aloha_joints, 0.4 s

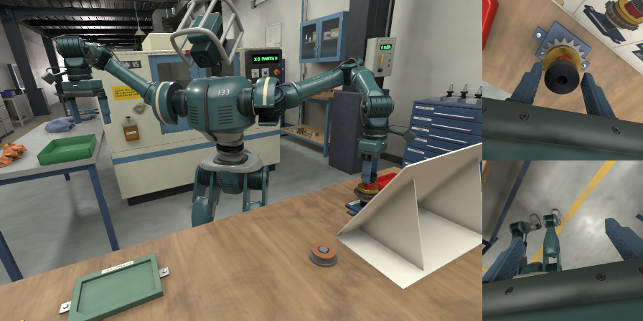R joints -17 132 35 106 -49 89 -144, 382 -291 323, 0 0 -100, 0 -100 0, 110. L joints 55 121 -70 114 -79 74 -122, 219 554 120, -1 1 -100, 89 -45 -1, 54. Torso joints 406. Base. Camera 992 395 456, -89 -29 -36, -29 96 -6
[0.961, 2.117, -1.223, 1.998, -1.381, 1.285, -2.130, 0.49, -0.301, 2.295, 0.619, 1.857, -0.855, 1.559, -2.522, 1.00, 0.406, 0.000, 0.000, 0.000]

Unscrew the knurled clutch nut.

[0.960, 2.117, -1.222, 1.996, -1.378, 1.286, -2.134, 0.27, -0.301, 2.295, 0.619, 1.857, -0.855, 1.559, -2.522, 1.00, 0.406, 0.000, 0.000, 0.000]
